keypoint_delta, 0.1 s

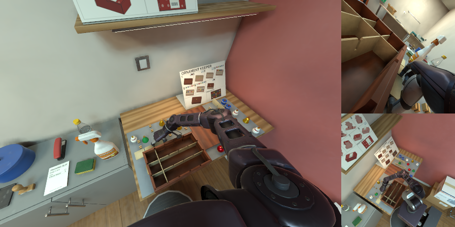R -76 686 320, -14 99 -6, -89 -15 -42, 37, tips 13 5 95, 13 73 96, 5 36 63, -9 34 55, -18 32 50. Base. Head -20 50. Camera 704, 0 77 64, 100 0 0

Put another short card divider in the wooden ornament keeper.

R488500494499501500499501500t500500500i500500501m500500500r500500500l500500499 B500500500
